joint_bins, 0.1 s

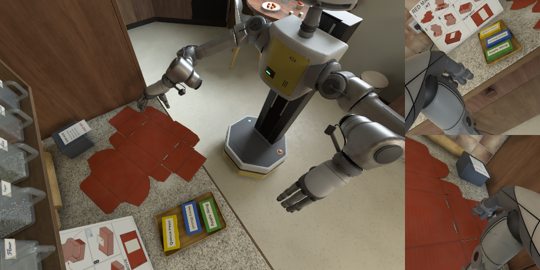R joints 59 38 -43 107 25 -104 73, 726 -183 984, 16 -6 -98, 93 -32 17, 104, tips 9 -10 133, 25 112 135, 7 113 135, -11 113 131. L joints 19 92 7 129 82 -81 45, 521 438 1085, 0 0 -100, -100 0 0, 104, tips 9 10 133, 25 -112 135, 7 -113 135, -11 -113 131. Torso joints 636. Base. Camera 845 403 1647, -29 -44 -85, -83 55 0

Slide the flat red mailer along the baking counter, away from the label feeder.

128 128 128 128 128 128 128 255 128 128 128 128 128 128 128 128 128 128 128 128 128 128 128 128 128 128 128 250 128 128 128 126 128 128 127 138 128 128 132 129 128 128 128 128
